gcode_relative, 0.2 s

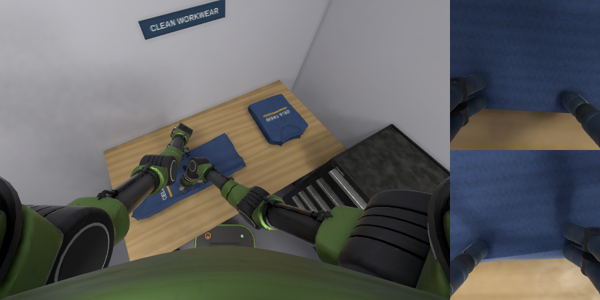R 378 181 35, 0 0 -100, 48 -88 0, 74, tips 0 -46 145, 12 45 146, -12 45 147. L 557 271 34, 0 0 -100, -48 88 0, 73, tips 0 46 145, 12 -45 147, -12 -45 146. Base. Head 0 62. Camera 99 2 1003, 47 0 -88, 0 -100 0

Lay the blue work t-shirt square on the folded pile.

T1 G91 G1 X0.0 Y0.1 Z-4.4 A0.0 B0.0 C0.0 S74.2
T2 G91 G1 X0.2 Y-0.3 Z-4.2 A0.0 B0.0 C0.0 S73.7
